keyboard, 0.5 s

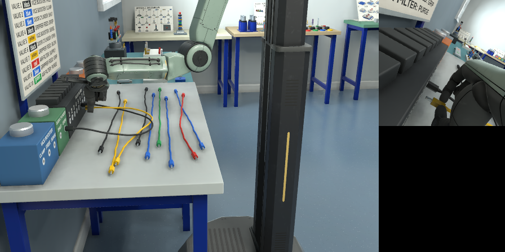R -370 459 1440, -19 95 23, -5 -25 97, 0, tips 23 42 129, 25 68 131, 8 54 75, -14 51 67. Base. Camera 1357, 0 35 94, 100 1 0

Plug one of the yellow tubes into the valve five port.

> a2 x1 thumb -1 -4 1 index -1 4 2 middle 0 0 -1 ring 0 1 -1
